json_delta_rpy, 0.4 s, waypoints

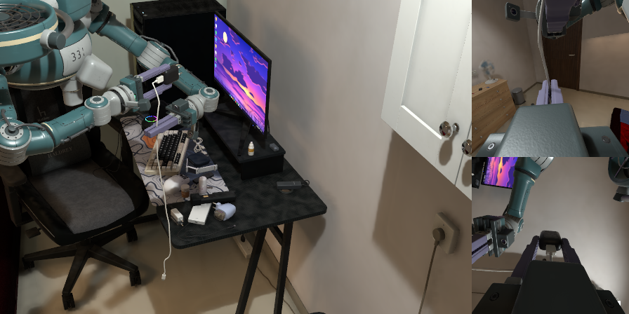R 338 83 1453, 29 96 4, -5 -3 100, 42. L 331 3 1325, -29 -96 -4, -96 29 0, 3. Camera 1054 -1221 2156, -31 78 -54, 92 38 3

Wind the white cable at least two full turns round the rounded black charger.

{"right": {"position": {"x": 0.0, "y": 0.0, "z": 0.1}, "grip": 0.40}, "left": {"position": {"x": 42.1, "y": 60.5, "z": 18.2}, "rotation": {"roll": 9.4, "pitch": -8.2, "yaw": -0.1}, "grip": 0.08}}
